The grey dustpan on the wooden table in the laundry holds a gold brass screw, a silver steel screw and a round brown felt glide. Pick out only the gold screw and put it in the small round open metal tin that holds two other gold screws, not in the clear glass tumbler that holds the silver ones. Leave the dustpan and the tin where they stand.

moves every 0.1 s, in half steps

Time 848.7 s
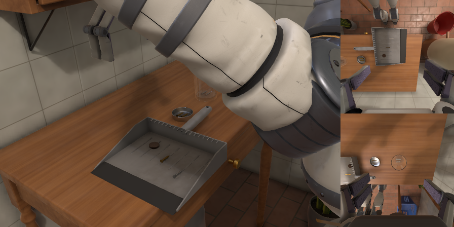C529 R521558492500600500560500580120e586506476 L476547398500600500440500420120e473497330

L500500500500500500460
L501508502500490500460
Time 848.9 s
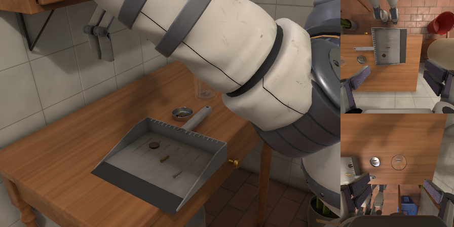C529 R521558492500600500560500580120e586506476 L476548398500600500440500420120e473497331

L503518503500476500460
L509536507500464500500
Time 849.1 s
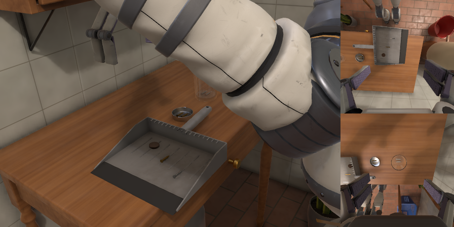C529 R521557492500600500560500580120e586506476 L476550398500600500448500414115e473497331

L511550511500458500500
L513558514500458500460
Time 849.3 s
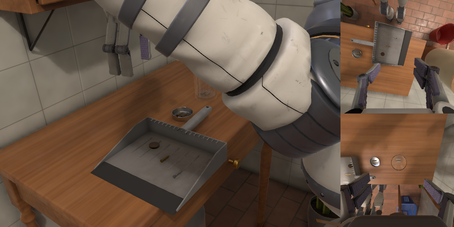C529 R521557492500600500560500580120e586506476 L477555399500600500461500408072e473497332

L511562513500458500460
L513564514502458501460
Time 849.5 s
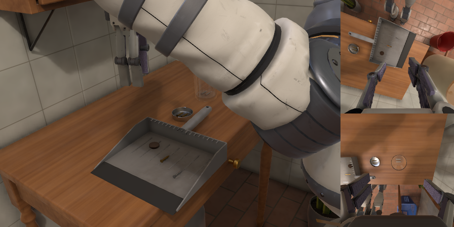C529 R521558492500600500560500580120e586506476 L478561401500600499475499403045e473497333

L513564514502458501466
L515564514500460500500
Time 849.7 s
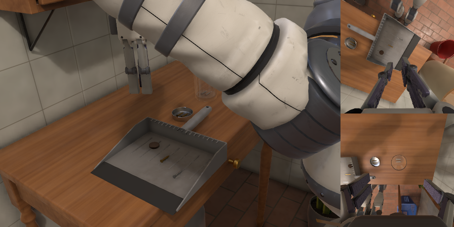C529 R521557492500600500560500580120e586506476 L480567402499600500488500401022e473498335

L513564514501460498500
L513566514501458498500
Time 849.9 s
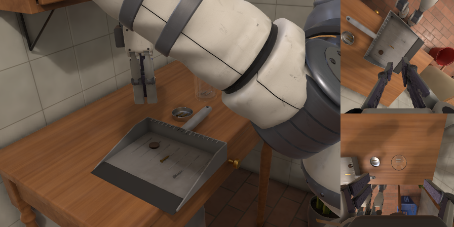C529 R521557492500600500560500580120e586506476 L481572403500600499498499400022e472499338

L513564512502458501500
L513564512502460501500
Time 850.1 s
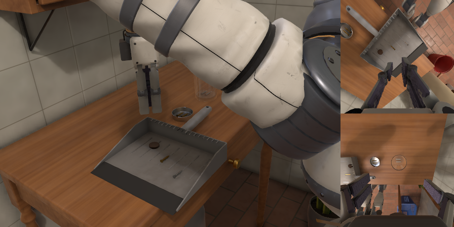C529 R521557492500600500560500580120e586506476 L482580405500600500516500401022e472501341

L513564512502460501500e506506533
L511564511500458500500
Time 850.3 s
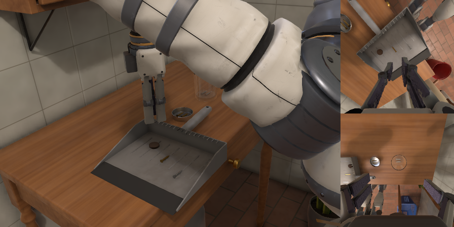C529 R521557492500600500560500580120e586506476 L483587406500600500529500404022e472502344

L511564511500458500500
L511564511502458501500
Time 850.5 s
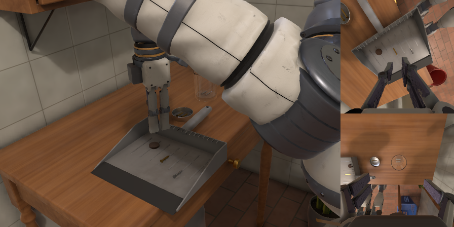C529 R521558492500600500560500580120e586506476 L485593407500600499543499410022e473503348

L509566511502458501500
L509560511502458501500
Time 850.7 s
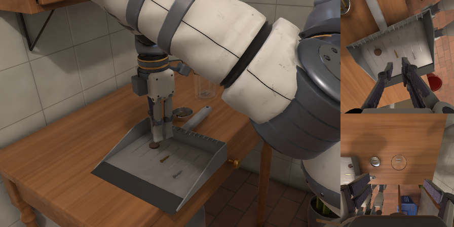C529 R521557492500600500560500580120e586506476 L486599408500600500555500417022e474504352

L508554508500460500500
L507540506500460500500
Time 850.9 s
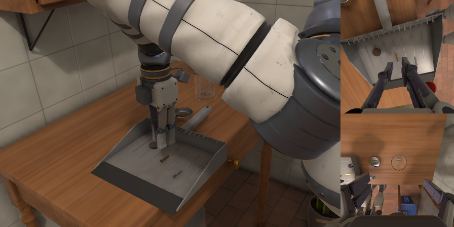C529 R521558492500600500560500580120e586506476 L486603409500600500564500423022e474506355

L503530505500460500500
L501516502502468501500
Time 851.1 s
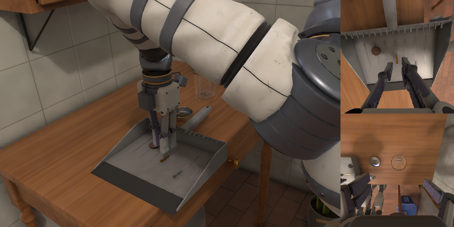C529 R521557492500600500560500580120e586506476 L487606409500600499573499432022e475507358

hold
hold
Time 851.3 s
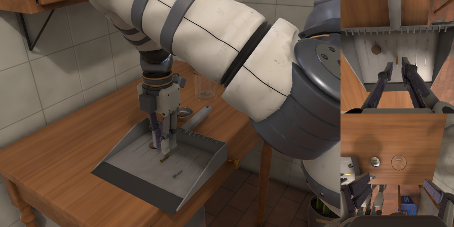C529 R521557492500600500560500580120e586506476 L487607409500600500578500438022e475507358

hold
hold
L498518499500496500500
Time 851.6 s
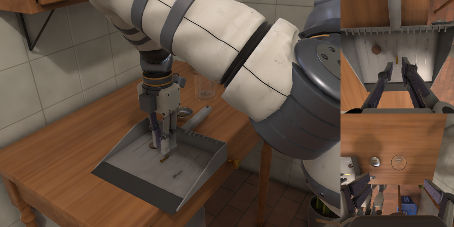C529 R521558492500600500560500580120e586506476 L487607409500600500578500438022e475507358

L496536499500494500500
L496544499e501518519
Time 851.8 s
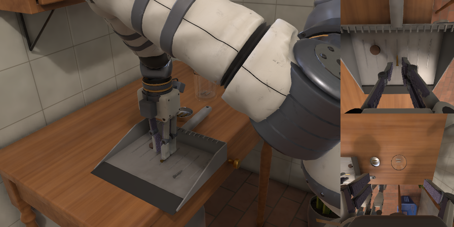C529 R521558492500600500560500580120e586506476 L486612409500600500580500440022e475509359

L496536499
L498524499
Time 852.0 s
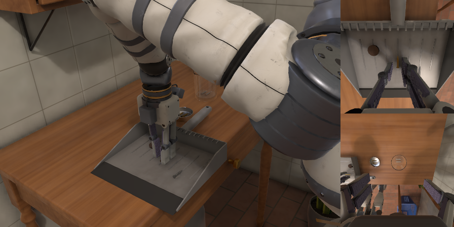C529 R521558492500600500560500580120e586506476 L486614409500600500580500440022e475511361

L500516500
L500506500
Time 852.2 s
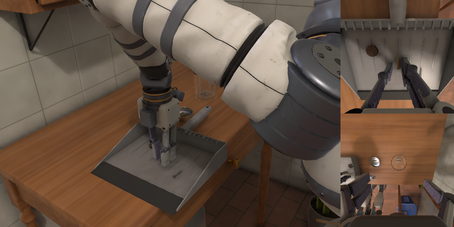C529 R521557492500600500560500580120e586506476 L486616409500600500580500440022e475512362

hold
hold
L500500500500500500485
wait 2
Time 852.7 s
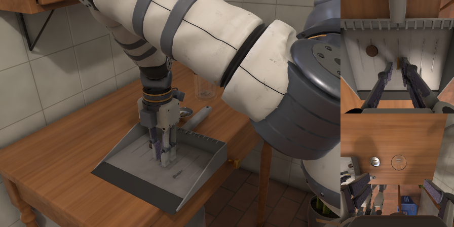C529 R521558492500600500560500580120e586506476 L486616409500600500580500440022e475512362

hold
hold
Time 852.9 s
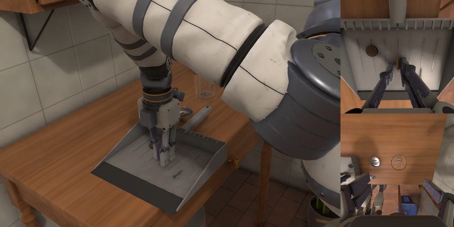C529 R521558492500600500560500580120e586506476 L486616409500600500580500440008e475512362

hold
hold
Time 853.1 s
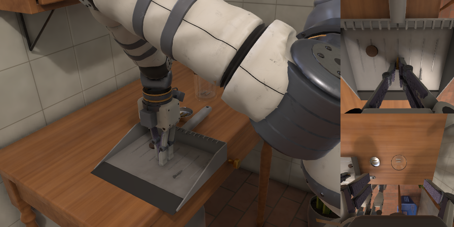C529 R521558492500600500560500580120e586506476 L486616409500600500580500440007e475512362

hold
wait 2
Le486514490
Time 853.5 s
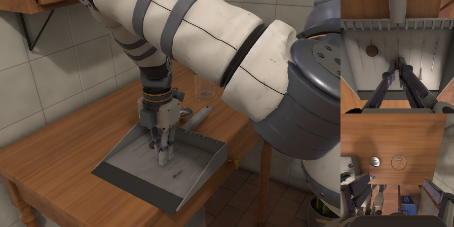C529 R521557492500600500560500580120e586506476 L486616409500600500580500440007e475512362

Le469532477
Re499506502 Le458554466
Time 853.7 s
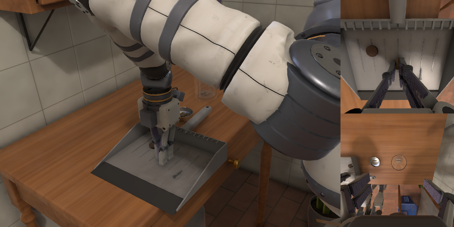C529 R521558492500600500560500580120e586506476 L486616409500600500580500440007e473514360

Le456564463
Le459574462
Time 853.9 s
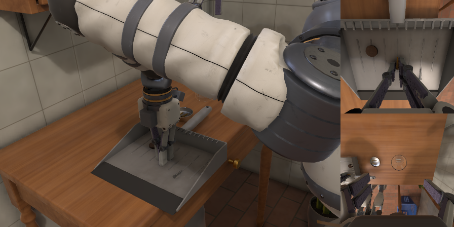C529 R521557492500600500560500580120e586507476 L486616409500600500580500440007e468520356

Le464582465
L500500500e471582469
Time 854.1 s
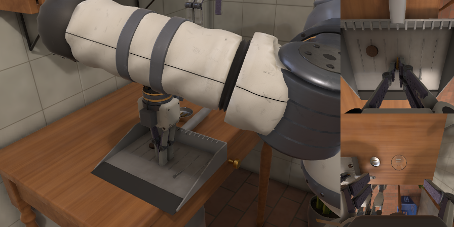C529 R521558492500600500560500580120e586507476 L486616409500600500580500440007e465528353

L500482500e482544474
L501458502504500501500
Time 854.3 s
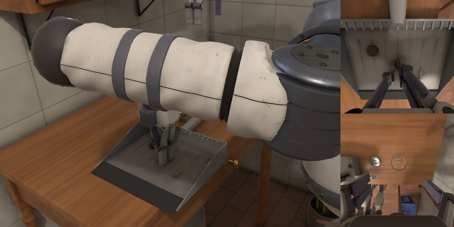C529 R521558492500600500560500580120e586507476 L486615409500600500580500440007e463534350

L504436516506500502500
L508424533506500502500
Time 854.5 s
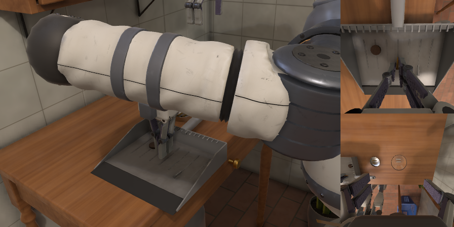C529 R521557492500600500560500580120e586507476 L486609410499600502580502440007e462531349

L514438562506500502500
L522462587506500502500
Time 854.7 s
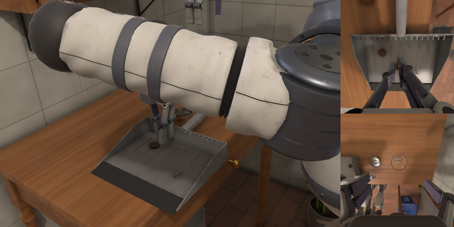C529 R521557492500600500560500580120e586507476 L487603413499600504580503440007e464527352

L526486602506500500500
L527496607508500500500
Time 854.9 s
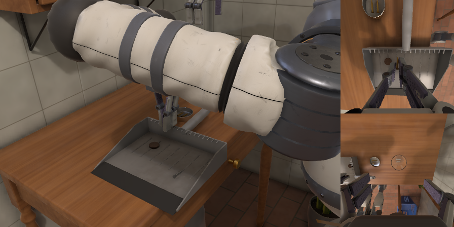C529 R521558492500600500560500580120e586507476 L490600425499600505580504440007e468527360

L526502609508500502500
L528502609510500503500
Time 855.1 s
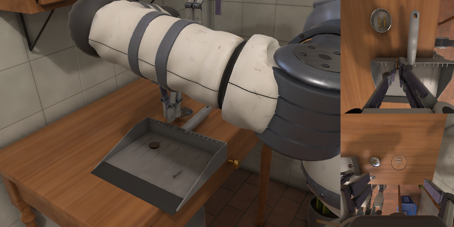C529 R521557492500600500560500580120e586507476 L492600435499600507580505440007e473529368

L526508609510500503500
L525514604510500503500
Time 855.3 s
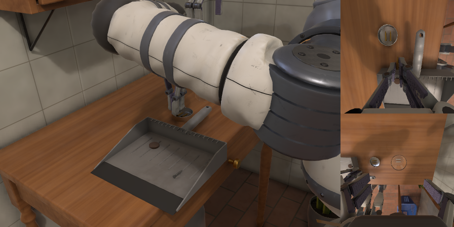C529 R521558492500600500560500580120e586507476 L494600443498600509580507440007e479531375

L523522598510500503500
L519524582510500503500
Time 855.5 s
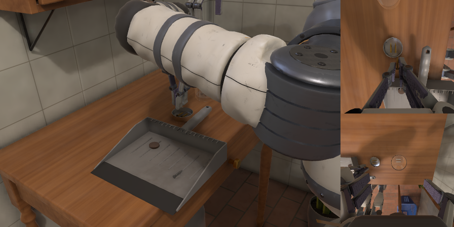C529 R521557492500600500560500580120e586507476 L497602453498599511580508440007e486535382

L515524560
L508518539505500504500
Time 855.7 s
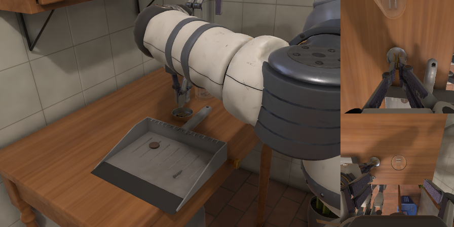C529 R521558492500600500560500580120e586507476 L499604460498599513580510441007e492538387

L502510521
hold
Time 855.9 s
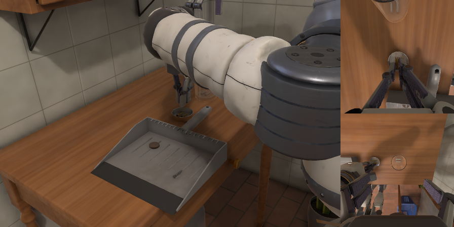C529 R521557492500600500560500580120e586507476 L500606463497599514580511441007e495540389

hold
hold
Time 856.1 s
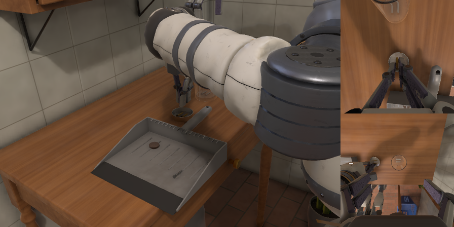C529 R521557492500600500560500580120e586507476 L500606464497599515580511441007e495540389

hold
L496516501
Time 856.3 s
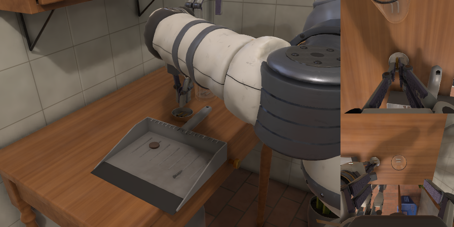C529 R521557492500600500560500580120e586507476 L500606464496599515580512441007e495539389

L494532500
L494538500
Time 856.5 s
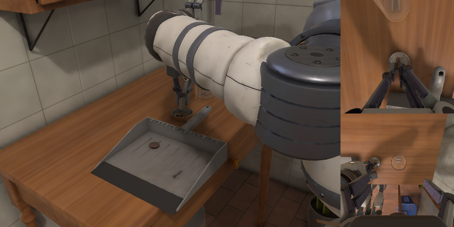C529 R521558492500600500560500580120e586507476 L499609464497599515580512441007e495541389

L496530501
L498518501
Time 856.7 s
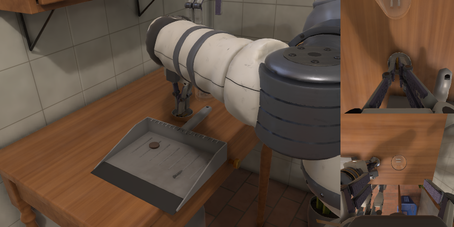C529 R521558492500600500560500580120e586507476 L499612464497599515580512441007e495543389

L500512500
hold
